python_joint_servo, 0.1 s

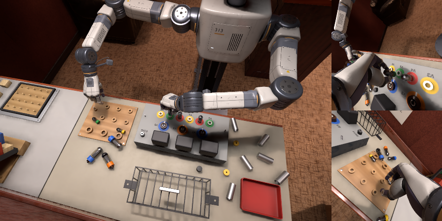R joints 63 99 -73 95 110 -46 -26, 454 -563 110, 1 1 -100, 97 25 1, 19, tips 15 23 124, 15 71 126, 6 43 74, -10 40 66, -21 39 60. L joints 88 -1 -88 74 116 -63 -67, 461 -200 134, 14 -15 -98, 66 75 -2, 7, tips 15 -32 124, 15 -63 125, 7 -45 62, -10 -43 56, -22 -42 51. Torso joints 663. Base. Camera 837 -103 854, -45 -14 -88, -23 97 -4
right.servo_j([1.104, 1.731, -1.266, 1.654, 1.912, -0.800, -0.448])
right.gripper.move(0.019)
right.move_thumb(0.015, 0.023, 0.124)
right.move_index(0.015, 0.071, 0.126)
right.move_middle(0.006, 0.043, 0.074)
right.move_ring(-0.010, 0.040, 0.066)
right.move_little(-0.021, 0.039, 0.060)
left.servo_j([1.533, -0.010, -1.540, 1.295, 2.024, -1.092, -1.172])
left.gripper.move(0.007)
left.move_thumb(0.015, -0.032, 0.124)
left.move_index(0.015, -0.063, 0.125)
left.move_middle(0.007, -0.045, 0.062)
left.move_ring(-0.010, -0.043, 0.056)
left.move_little(-0.022, -0.042, 0.051)
torso.move(0.663)
base.move(0.000, 0.000, 0.000)

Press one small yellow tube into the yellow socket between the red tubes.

right.servo_j([1.307, 1.781, -1.553, 1.508, 2.255, -0.771, -1.118])
right.move_thumb(0.015, 0.022, 0.124)
right.move_little(-0.021, 0.039, 0.059)
left.servo_j([1.505, -0.023, -1.549, 1.279, 2.028, -1.089, -1.161])
left.gripper.move(0.000)
left.move_thumb(0.016, -0.043, 0.121)
left.move_index(0.017, -0.052, 0.122)
left.move_ring(-0.010, -0.043, 0.055)
left.move_little(-0.021, -0.042, 0.051)
torso.move(0.665)
